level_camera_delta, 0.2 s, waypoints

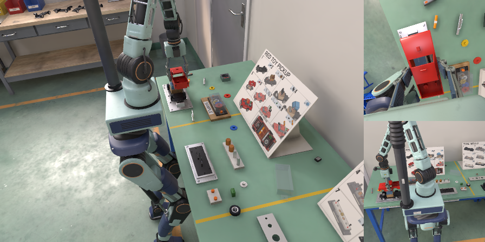R -83 712 1246, 0 100 -1, 98 0 21, 71. Base. Camera 835, -6 63 77, 100 9 0

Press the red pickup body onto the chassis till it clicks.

R496503500501500502494 B500500500
